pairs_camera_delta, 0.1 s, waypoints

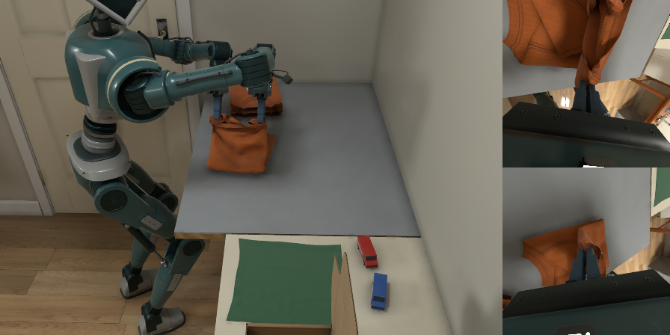R 32 -160 1609, -5 97 22, -17 21 -96, 4. L -113 -173 1631, -5 97 22, -17 21 -96, 4. Base. Camera 1799, -2 -79 -61

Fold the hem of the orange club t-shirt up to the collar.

R: position x=+5 y=+1 z=+22 rotation rx=-5.0 ry=-0.4 rz=+0.5 grip=-4 | L: position x=+3 y=+3 z=+21 rotation rx=-4.8 ry=-0.8 rz=+0.9 grip=-4 | base forward=+0 left=+1 turn_left=+0.0
